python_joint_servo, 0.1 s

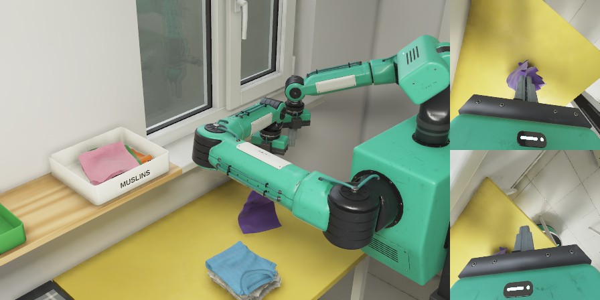R joints 100 38 -113 82 100 -74 -109, 682 -257 956, 0 1 -100, -49 -87 -1, 0. L joints 93 8 -99 81 93 -82 8, 602 -57 965, 0 1 -100, -90 -43 -1, 2. Torso joints 654. Base. Camera -458 1077 1907, 65 -58 -49, -67 -75 0
right.servo_j([1.740, 0.658, -1.964, 1.434, 1.747, -1.297, -1.900])
right.gripper.move(0.000)
left.servo_j([1.618, 0.138, -1.735, 1.417, 1.632, -1.431, 0.146])
left.gripper.move(0.002)
torso.move(0.654)
base.move(0.000, 0.000, 0.000)

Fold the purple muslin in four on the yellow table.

right.servo_j([1.745, 0.659, -1.962, 1.435, 1.749, -1.302, -1.901])
left.servo_j([1.660, 0.129, -1.730, 1.393, 1.671, -1.452, 0.199])
left.gripper.move(0.000)
torso.move(0.651)
